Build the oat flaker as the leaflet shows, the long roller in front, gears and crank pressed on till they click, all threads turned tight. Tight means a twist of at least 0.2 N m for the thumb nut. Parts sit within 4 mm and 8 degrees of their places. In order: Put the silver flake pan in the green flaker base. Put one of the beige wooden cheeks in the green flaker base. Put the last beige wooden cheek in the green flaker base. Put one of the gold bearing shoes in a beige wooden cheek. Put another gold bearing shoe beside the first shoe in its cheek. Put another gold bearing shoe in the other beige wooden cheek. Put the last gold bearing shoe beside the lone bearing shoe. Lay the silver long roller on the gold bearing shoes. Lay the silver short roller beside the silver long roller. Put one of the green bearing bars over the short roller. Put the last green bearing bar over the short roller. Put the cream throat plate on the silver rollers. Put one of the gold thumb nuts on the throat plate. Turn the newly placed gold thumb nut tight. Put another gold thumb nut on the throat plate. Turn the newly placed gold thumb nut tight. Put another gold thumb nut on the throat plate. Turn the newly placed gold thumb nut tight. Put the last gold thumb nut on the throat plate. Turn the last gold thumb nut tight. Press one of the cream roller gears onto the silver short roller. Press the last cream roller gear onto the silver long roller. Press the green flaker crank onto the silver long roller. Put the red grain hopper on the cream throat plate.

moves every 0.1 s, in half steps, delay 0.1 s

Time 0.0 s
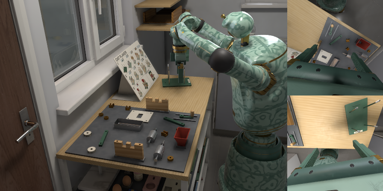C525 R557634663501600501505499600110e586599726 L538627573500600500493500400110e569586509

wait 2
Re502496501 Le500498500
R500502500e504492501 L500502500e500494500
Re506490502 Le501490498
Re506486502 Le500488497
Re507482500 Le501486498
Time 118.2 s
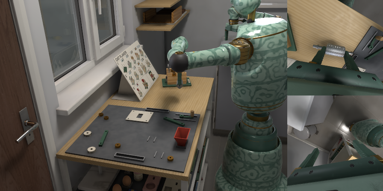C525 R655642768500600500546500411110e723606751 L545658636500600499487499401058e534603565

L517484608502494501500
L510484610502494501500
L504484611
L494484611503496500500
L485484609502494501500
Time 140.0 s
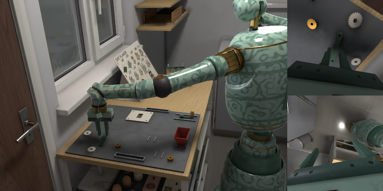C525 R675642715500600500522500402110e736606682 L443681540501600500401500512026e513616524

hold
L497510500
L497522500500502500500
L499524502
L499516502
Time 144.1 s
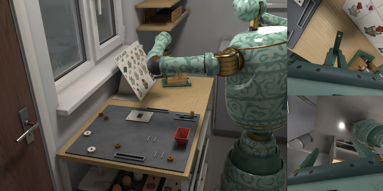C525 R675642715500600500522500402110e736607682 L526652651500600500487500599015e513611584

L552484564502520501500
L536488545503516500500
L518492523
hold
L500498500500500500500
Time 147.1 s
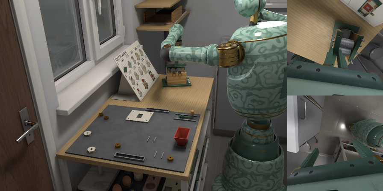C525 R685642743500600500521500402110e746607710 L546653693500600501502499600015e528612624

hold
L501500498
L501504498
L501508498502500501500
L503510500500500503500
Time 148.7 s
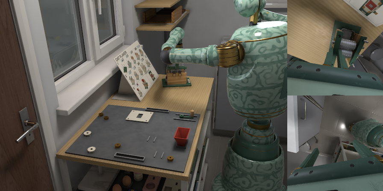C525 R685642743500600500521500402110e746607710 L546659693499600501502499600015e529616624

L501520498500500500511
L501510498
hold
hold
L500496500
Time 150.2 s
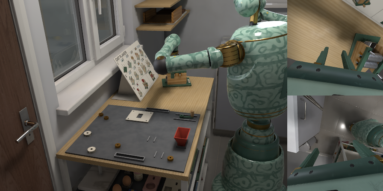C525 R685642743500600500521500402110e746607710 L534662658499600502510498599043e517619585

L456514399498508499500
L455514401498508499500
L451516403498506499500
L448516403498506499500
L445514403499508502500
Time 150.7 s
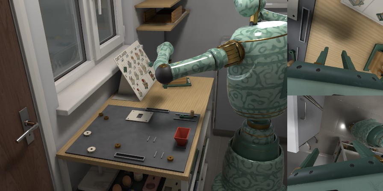C525 R685642743500600500521500402110e746607710 L523666634500600501516499599043e519618561

L443514407499506502500
L439514409500506500500
L437514415498508499500
L433514417500508500500
L431514415500506500500
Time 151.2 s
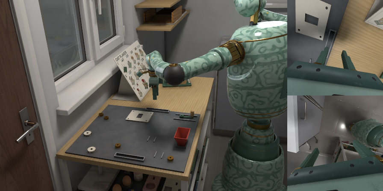C525 R685642743500600500521500402110e746607710 L505670606500600501524499597043e530608537

L433514417499506502500
L431516418499506502500
L435522423500506500500
L442530431500506500500
L465538456499504502500
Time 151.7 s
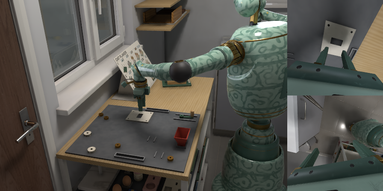C525 R685642743500600500521500402110e746607710 L488675586501600501529499596043e533604532

L488540483
L500526497499502502500
hold
hold
hold
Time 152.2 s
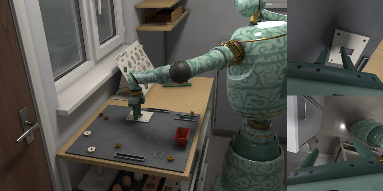C525 R685642743500600500521500402110e746607710 L483682580500600500531500595043e533605533

hold
hold
hold
L500500503
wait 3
L500510500
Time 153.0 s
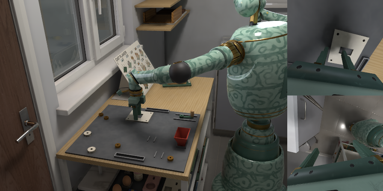C525 R685642743500600500521500402110e746607710 L483682581500600500531500595043e533605533

L498520499
L498522499
L500518500
L500508500502500501500
hold
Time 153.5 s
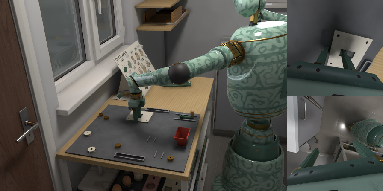C525 R685642743500600500521500402110e746607710 L483687581500600500531500595043e532607534

hold
L501500498500500500460
L500500500500500500460
L500498500500500500462
hold
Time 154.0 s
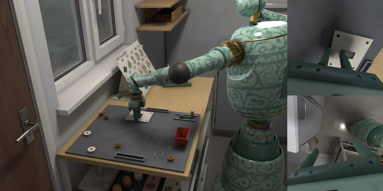C525 R685642743500600500521500402110e746607710 L483687581500600501531499595030e532607534

L500496500
L502478501
L504456508
L519448532500498500500
L535452559501494498500
L544460578501494498500
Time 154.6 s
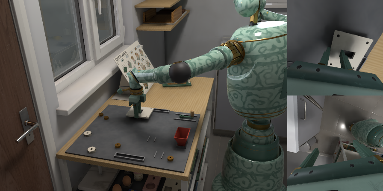C525 R685642743500600500521500402110e746607710 L484680584499600500531500595031e532605533

L548466586501494498500
L551470589500494500500
L551470589500494500500
L551470589501494498500e471524551
L549472587501494498500
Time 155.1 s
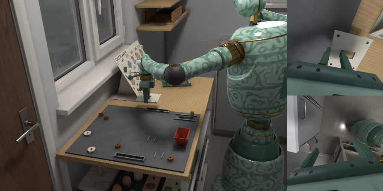C525 R685642743500600500521500402110e746607710 L497671607499600500525500597031e527611541

L549472587501494498500
L551472589501492498500
L551470589502492501500
L549470587502494501500
L551470586501494498500
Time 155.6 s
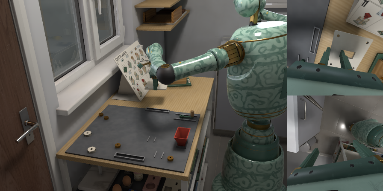C525 R685642743500600500521500402110e746607710 L511663631499600500518500598031e520617560

L551470586501494498500
L549470587501494498500
L551470589502494501500
L551472586502494501500
L551470586503494500500
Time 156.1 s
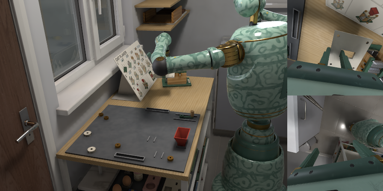C525 R685642743500600500521500402110e746607710 L524656655499600500512500599031e516615585

L551470586503494500500
L551470586503494500500
L549474587503494500500
L549478587503494500500
L545494579502494501500
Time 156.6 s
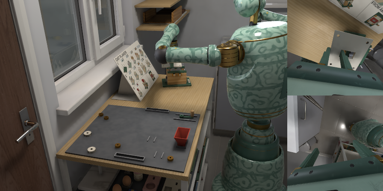C525 R685642743500600500521500402110e746607710 L538649679500600500506500600031e521608611

L538510566502494501500
L523528540503496500500
L509538514
L502526501
hold
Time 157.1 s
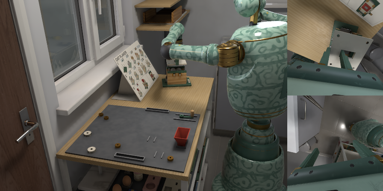C525 R685642743500600500521500402110e746607710 L546653694499600500502500600031e529610625

hold
L501498498
hold
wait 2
L500498497
hold
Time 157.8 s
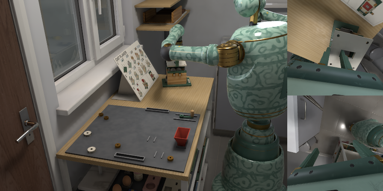C525 R685642743500600500521500402110e746607710 L546654694500600500502500600031e529611625

hold
hold
L500500500
L500504500
L503508500
L503508500
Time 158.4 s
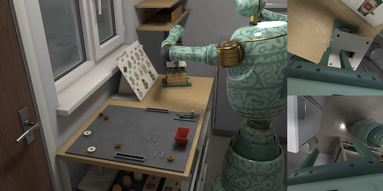C525 R685642743500600500521500402110e746607710 L546655694500600500502500600031e529612625

L501508498
L500508500
L500510500
L501506498
hold
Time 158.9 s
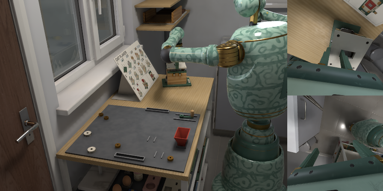C525 R685642743500600500521500402110e746607710 L546659694500600500502500600031e529614625

hold
L500498500
L500508500
L500516500
L501514498e503520500
L501510498500500500512e501516498
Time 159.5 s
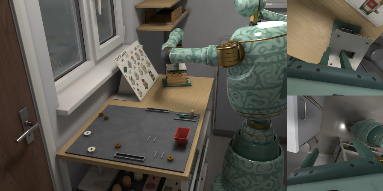C525 R685642743500600500521500402110e746607710 L546661694500600500502500600031e529617624

hold
L500502500
hold
L501496498
L499480494500496500500
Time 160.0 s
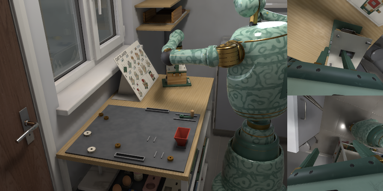C525 R685642743500600500521500402110e746607710 L546662694500600500502500600043e529618625

L494464485500490500500
L478468456500478500500
L462484424500464500494
L454498408500458500500
L451506403500454500500
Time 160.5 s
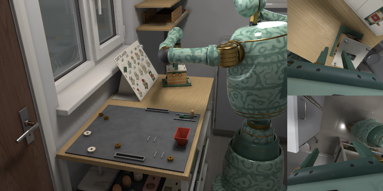C525 R685642743500600500521500402110e746607710 L540656682499600501481499598037e521612610

L452510401498454499500
L452510401498454499500
L452510401498454499500
L450510400498454499500
L450510400498454499500
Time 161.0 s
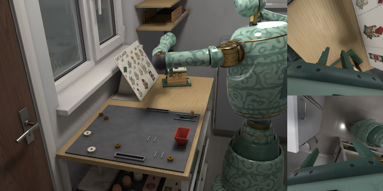C525 R685642743500600500521500402110e746607710 L529659658499600501445498584037e516611587

L451510398498452499500
L452510401498454499500
L452510401498454499500
L450510400498454499500
L452510401498454499500
